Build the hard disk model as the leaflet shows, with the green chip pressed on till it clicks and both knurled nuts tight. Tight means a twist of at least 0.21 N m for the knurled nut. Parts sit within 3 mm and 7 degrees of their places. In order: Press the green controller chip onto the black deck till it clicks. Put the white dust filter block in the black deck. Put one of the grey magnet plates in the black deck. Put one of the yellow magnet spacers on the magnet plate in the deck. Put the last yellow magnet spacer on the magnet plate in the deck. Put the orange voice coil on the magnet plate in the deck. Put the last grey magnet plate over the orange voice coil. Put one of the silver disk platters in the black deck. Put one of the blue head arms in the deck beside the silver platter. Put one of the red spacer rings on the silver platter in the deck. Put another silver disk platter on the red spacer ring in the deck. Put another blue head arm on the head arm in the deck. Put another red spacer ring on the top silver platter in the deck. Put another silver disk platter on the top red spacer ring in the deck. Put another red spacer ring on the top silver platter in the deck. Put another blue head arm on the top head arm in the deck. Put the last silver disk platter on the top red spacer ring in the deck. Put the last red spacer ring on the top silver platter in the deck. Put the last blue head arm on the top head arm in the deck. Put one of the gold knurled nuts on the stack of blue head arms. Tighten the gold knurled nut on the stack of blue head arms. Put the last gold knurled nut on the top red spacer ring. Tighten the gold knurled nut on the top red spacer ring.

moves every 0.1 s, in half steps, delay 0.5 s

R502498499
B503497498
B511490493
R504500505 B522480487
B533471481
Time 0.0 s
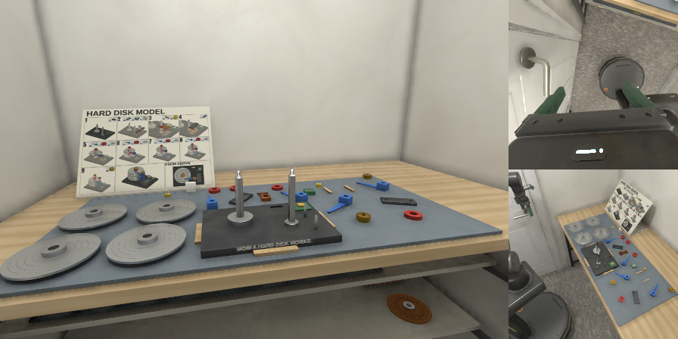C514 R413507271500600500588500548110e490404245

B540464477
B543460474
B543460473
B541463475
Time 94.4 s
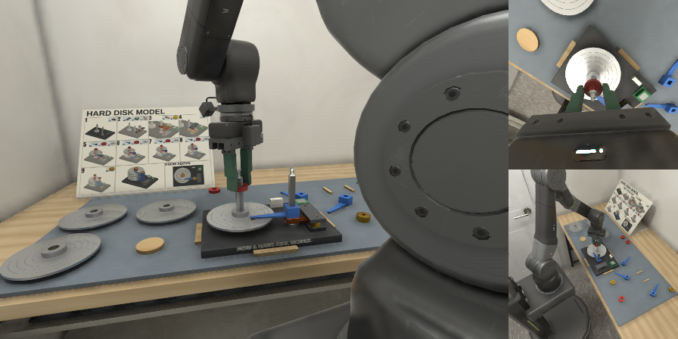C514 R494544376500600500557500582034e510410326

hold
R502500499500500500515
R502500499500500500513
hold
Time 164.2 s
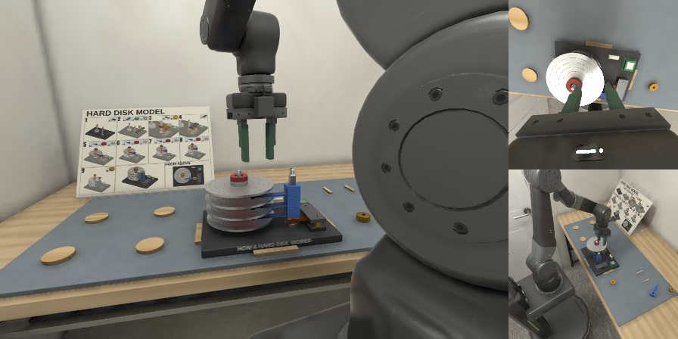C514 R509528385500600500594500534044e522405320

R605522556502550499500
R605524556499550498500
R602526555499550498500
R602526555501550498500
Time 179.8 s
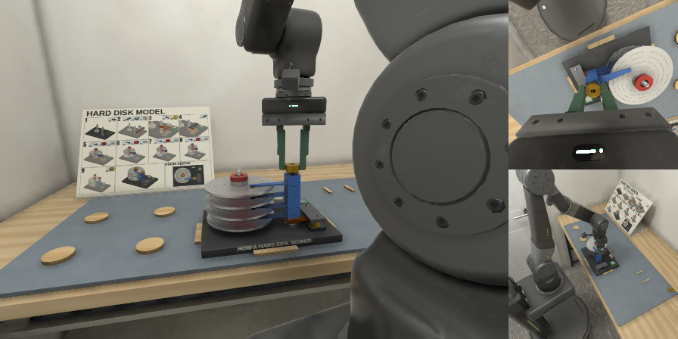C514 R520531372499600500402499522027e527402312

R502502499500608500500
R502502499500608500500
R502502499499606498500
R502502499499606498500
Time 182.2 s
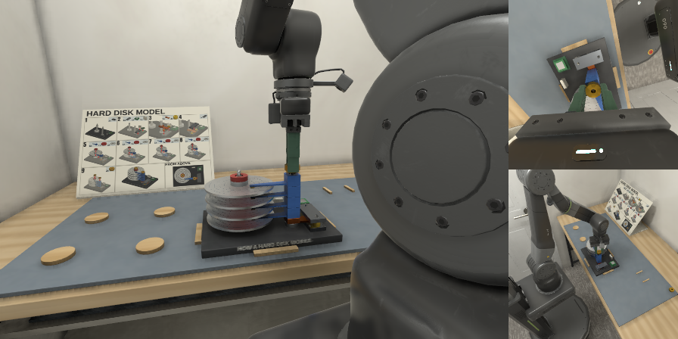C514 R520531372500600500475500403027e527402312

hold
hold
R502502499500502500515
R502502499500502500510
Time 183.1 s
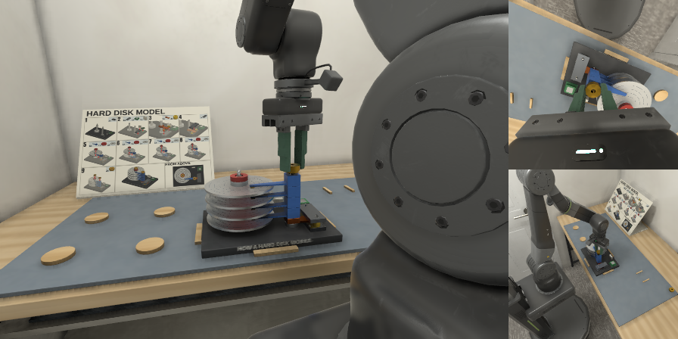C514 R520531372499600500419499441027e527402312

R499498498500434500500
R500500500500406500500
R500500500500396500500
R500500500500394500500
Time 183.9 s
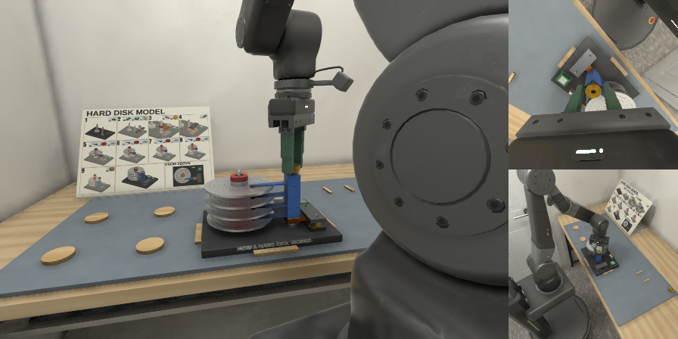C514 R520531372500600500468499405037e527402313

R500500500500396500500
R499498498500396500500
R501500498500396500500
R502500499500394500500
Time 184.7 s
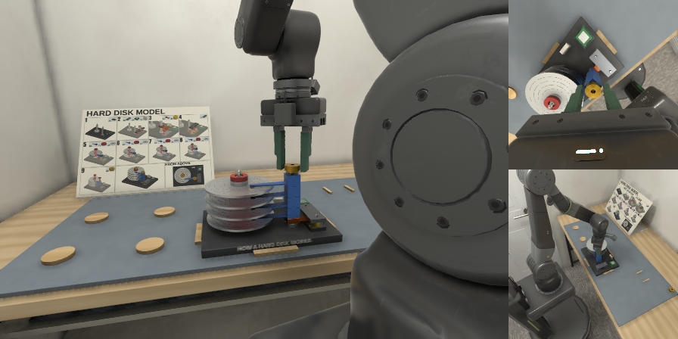C514 R520531372501600500595500468037e527402312

R499500498500396500500
R500500500500396500500
R500498500500396500500
R502500499500396500500
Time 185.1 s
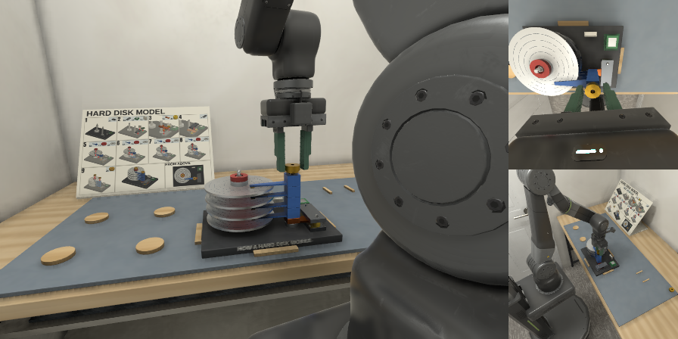C514 R520531372500600500589500545037e527402312

R501500498500394500500
R499500498500394500500
R500498500500396500500
R500498500500396500500
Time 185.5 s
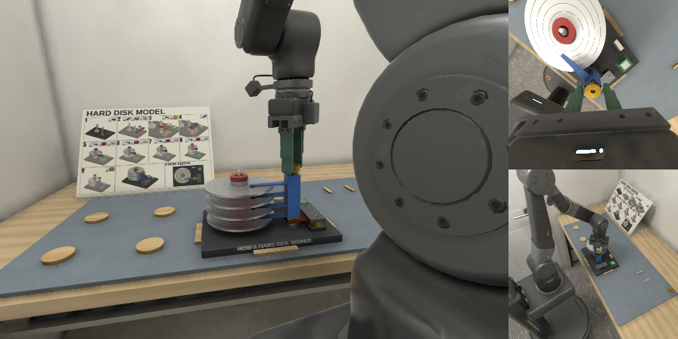C514 R520531372500600500532500595037e527402312

R499500498501396502500
R499500498501396502500
R502498499500396500500
R500498500500418500500
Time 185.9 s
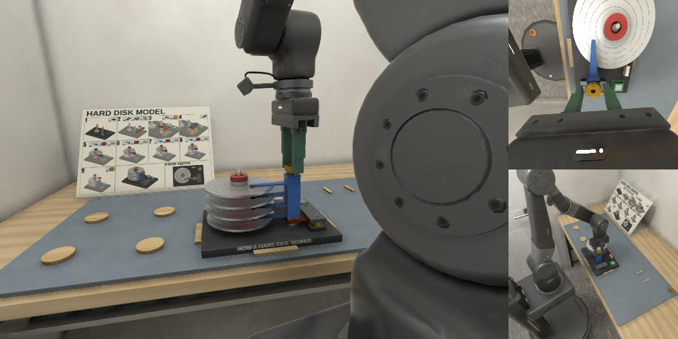C514 R520531372500600500455500589037e527402312

R499500498500460500500
hold
hold
hold
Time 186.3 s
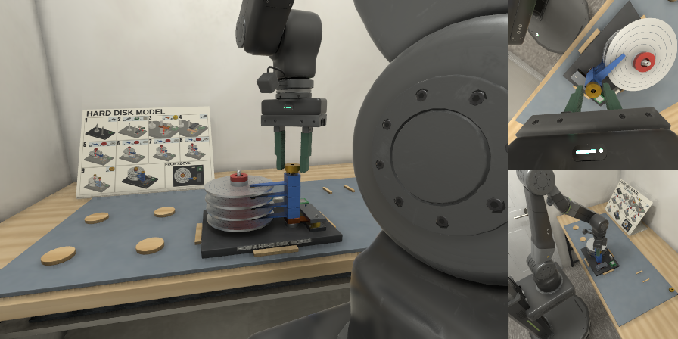C514 R520531372500600500405500532037e527402312

R500500500500500500479
hold
hold
hold
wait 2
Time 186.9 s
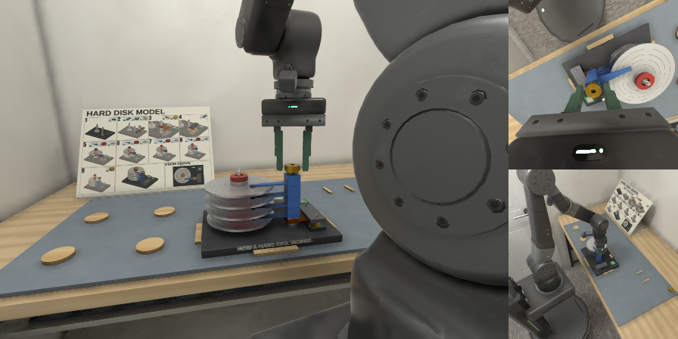C514 R520531372500600500401500515037e527402312

R500498500500524500500
R502498499500566500500
R502498499502594499500
R500498500502604499500
R500498500500604500500
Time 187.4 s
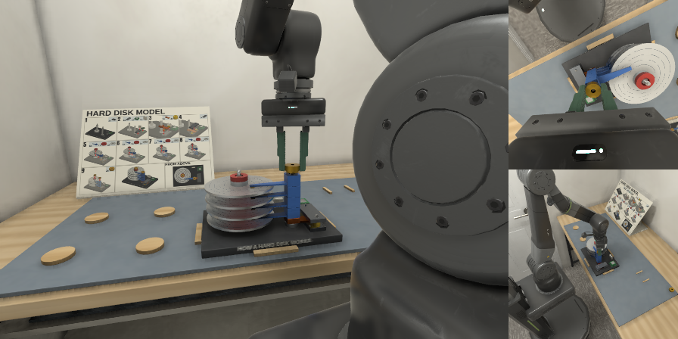C514 R520531372500600500401500515027e527402312

R500498500500604500500
R500498500500606500500
R500498500500606500500
R500498500500604500500
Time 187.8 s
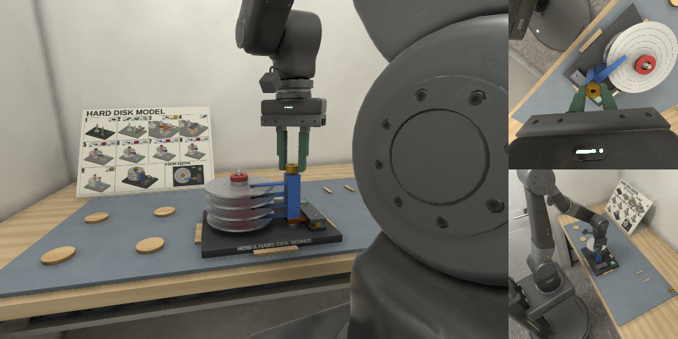C514 R520531372500600500421500561027e527402312

R500498500500604500500
R500498500500606500500
R500498500500606500500
R500498500500604500500
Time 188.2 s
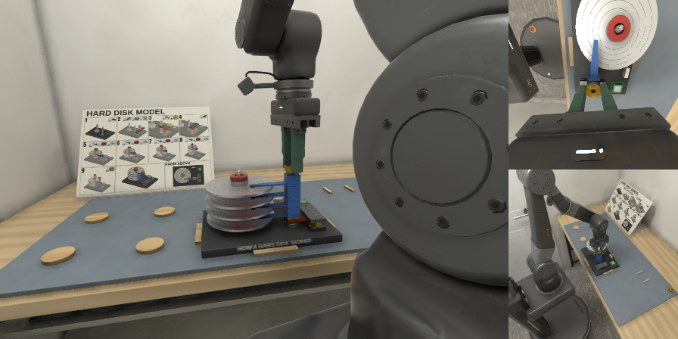C514 R520531372500600500488500599027e527402312

R500498500500604500500
R500498500500604500500
R500498500500606500500
R500498500500606500500
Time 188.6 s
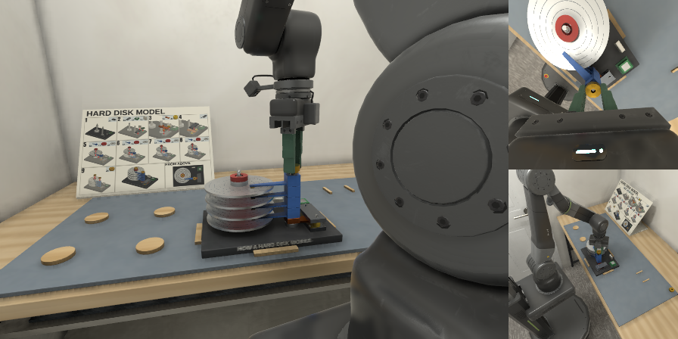C514 R520531372500600500562500579027e527402312

R502498501500604500500
R502498501500604500500
R502498499500606500500
R502498499500606500500
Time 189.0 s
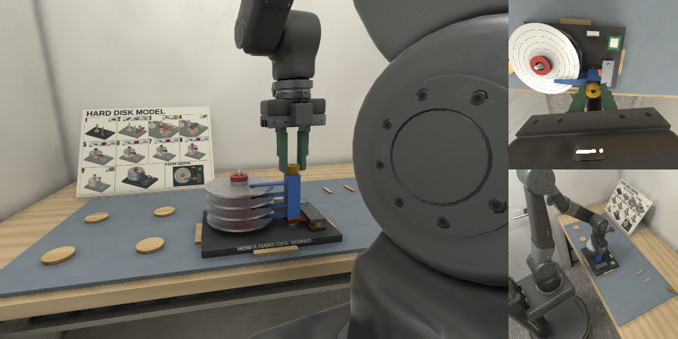C514 R520531372500600500599500512027e527402312

R502498499500604500500
R502498499500604500500
R502498499500606500500
R502498499500606500500
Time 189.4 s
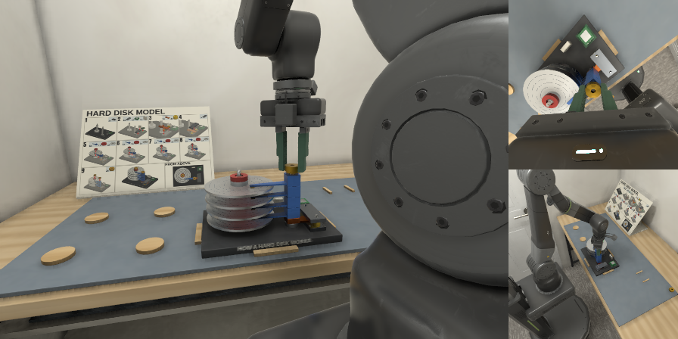C514 R520531372500600500579500438027e527402313

R502498499500604500500
R502498499500604500500
R502498499500606500500
R502498499500582500500
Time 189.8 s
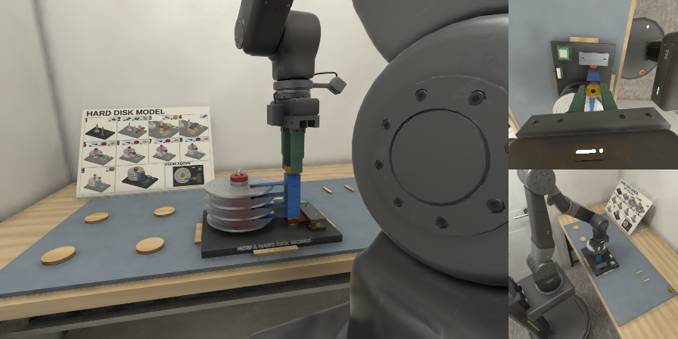C514 R520531372500600500512500401027e527402313

R502498499500540500500
hold
hold
R502498499500498500515
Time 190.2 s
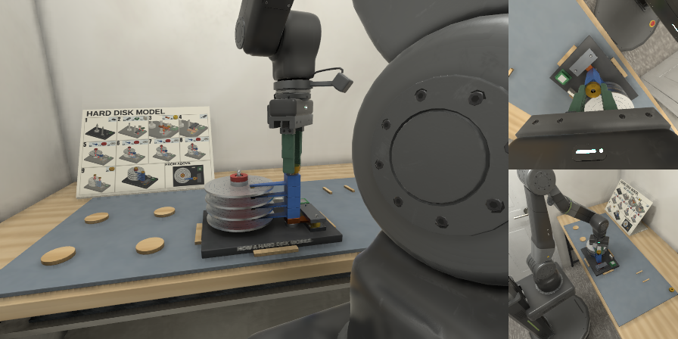C514 R520532372500600500438500422027e527402313

R502498499500498500510
hold
hold
R499500498
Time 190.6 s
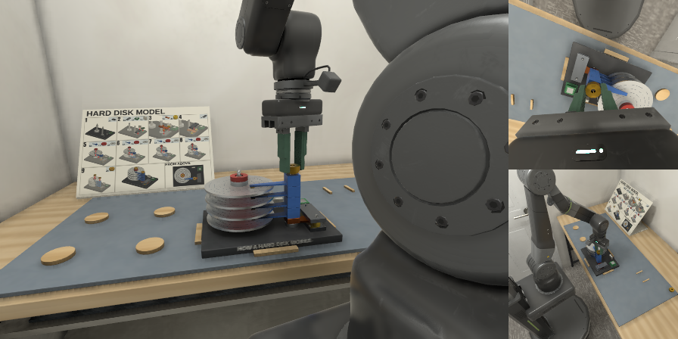C514 R520532372499600500419500442027e527402313

hold
hold
R499500498500500500505
R499500498500494500500
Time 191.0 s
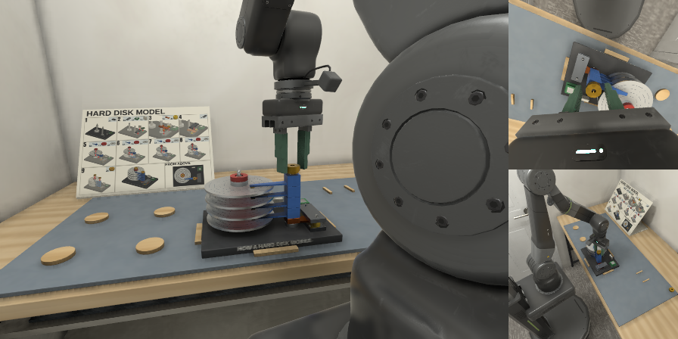C514 R520531372499600500419500441042e527402313

R502498499500456500500
R502498499500416500500
R500498500500400500500
R499500498500396500500
R499500498500396500500
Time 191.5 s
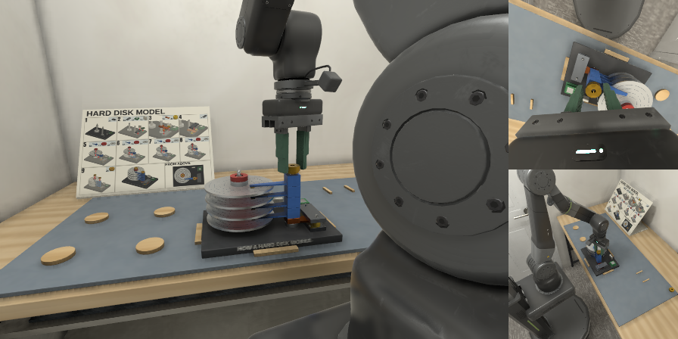C514 R520532372499600500419499441037e527402313

R499500498500396500500
R500498500500396500500
R502498499500394500500
R502500499500394500500
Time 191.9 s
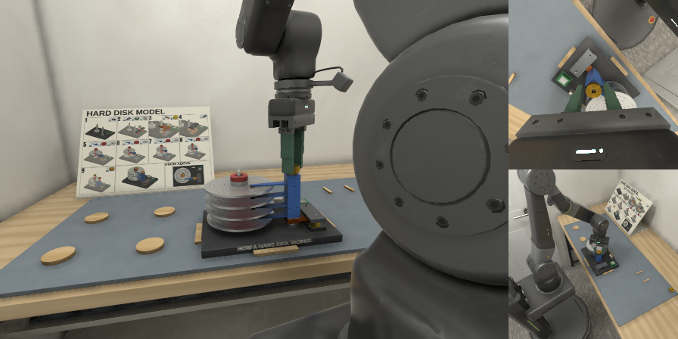C514 R520531372500600500467500406037e527402313

R499500498500396500500
R499500498498396501500
R502498499498396501500
R502498499500396500500
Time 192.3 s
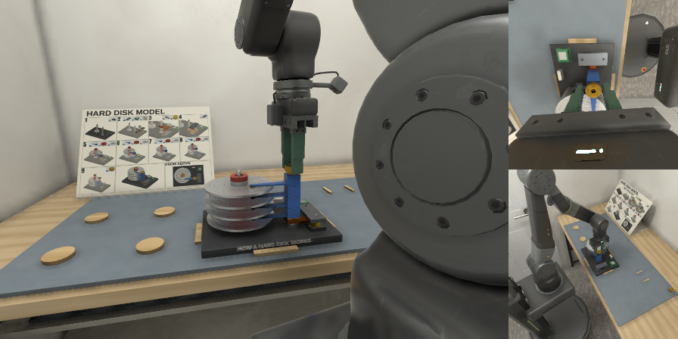C514 R520531372500600500543500410037e527402313

R500498500500396500500
R499500498500396500500
R500500500500396500500
R500500500500394500500
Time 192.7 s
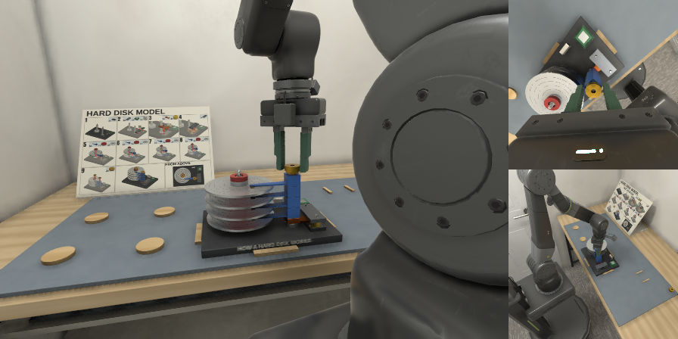C514 R520531372500600499595499467037e527402313

R500500500500394500500
R499500498500396500500
R499498498500396500500
R500498500500396500500
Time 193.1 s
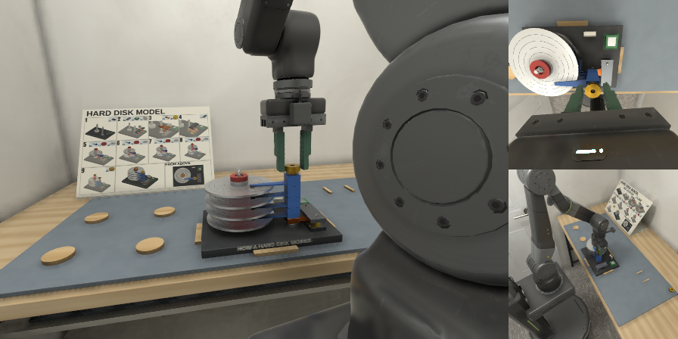C514 R520531372501600500590499543037e527402313

R502498499501396502500
R502500499501396502500
R499500498500396500500
R499500498500396500500
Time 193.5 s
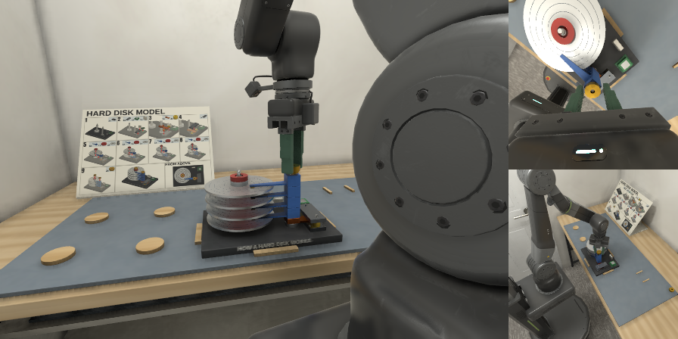C514 R520531372501600500533500594037e527402312

R500498500500394500500
R500498500500394500500
R499500498500402500500
R499500498500440500500
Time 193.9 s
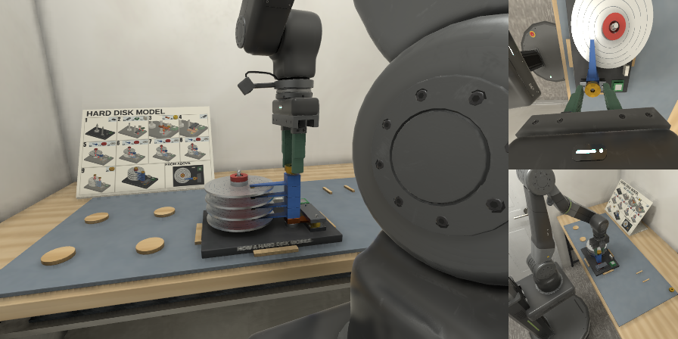C514 R520531372500600500457499590037e527402312

hold
hold
R502500499501500502500
hold
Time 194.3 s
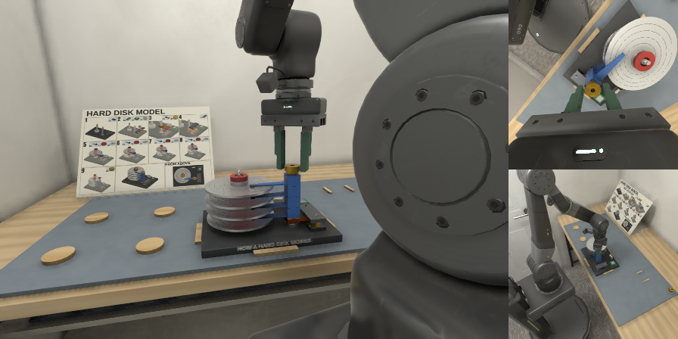C514 R520531372500600500406500533037e527402312

hold
R499498498500500500479
hold
hold
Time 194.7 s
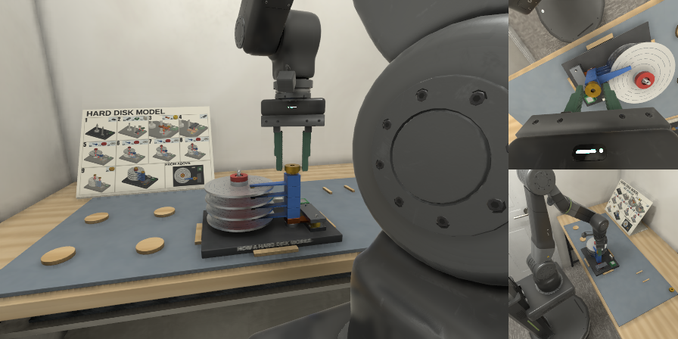C514 R520531372500600500401500516037e527402313

R500500500
hold
hold
R500500500502506499500
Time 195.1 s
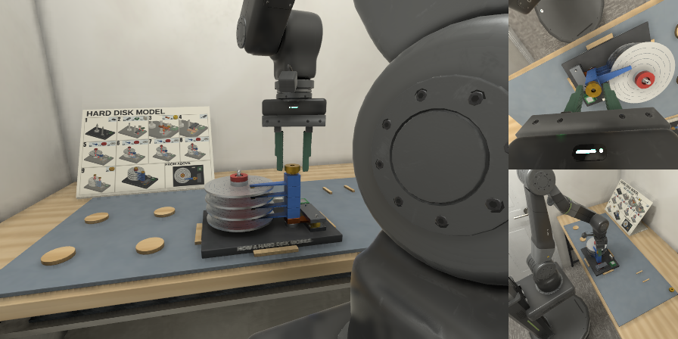C514 R520531372499600500401499516037e527402312

R500500500501544498500
R500500500500584500500
R500500500500602500500
R500500500500604500500
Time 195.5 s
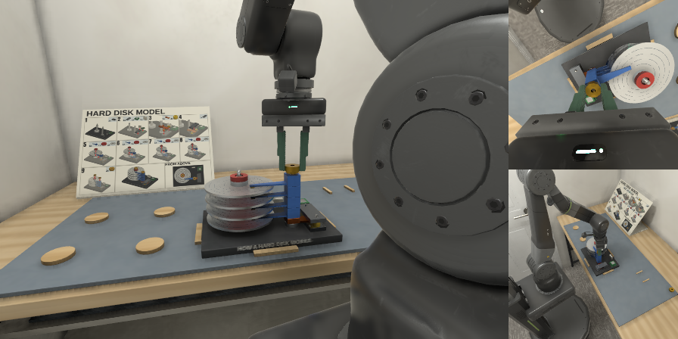C514 R520531372499600500401499516027e527402312

R500500500500604500500
R500500500500604500500
R500500500500606500500
R500500500500606500500
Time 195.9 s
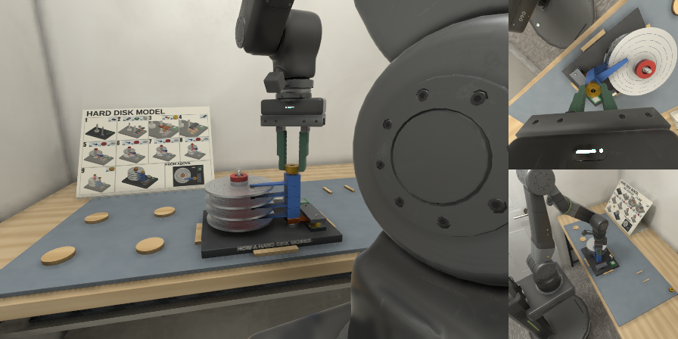C514 R520531372500600500416499555027e527402312

R500500500500604500500
R500500500500604500500
R500500500500606500500
R501500502500606500500
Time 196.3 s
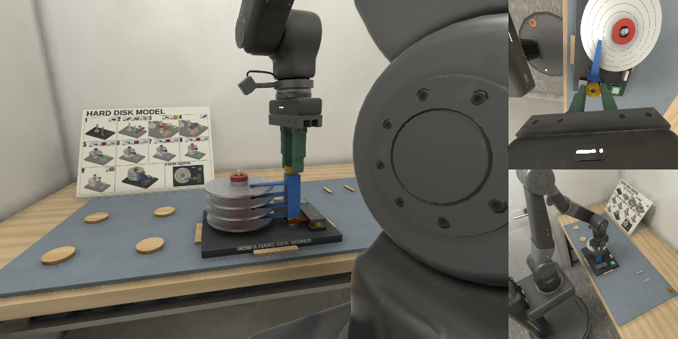C514 R520531372500600501479499598027e527402312

R501500502500604500500
R501500502500604500500
R501500502500604500500
R501500502500606500500
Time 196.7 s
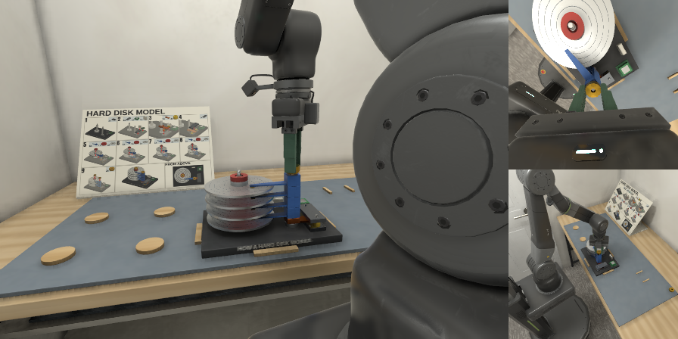C514 R520531372500600501554499584027e527402312

R501500502500606500500
R501500502500604500500
R501500502500604500500
R501500502500606500500
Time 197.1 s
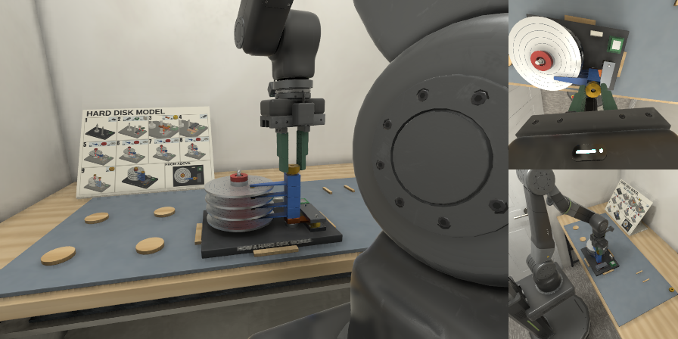C514 R520531372501600500598499521027e527402312

R501500502500606500500
R502500501500604500500
R502500501500604500500
R502500501500606500500
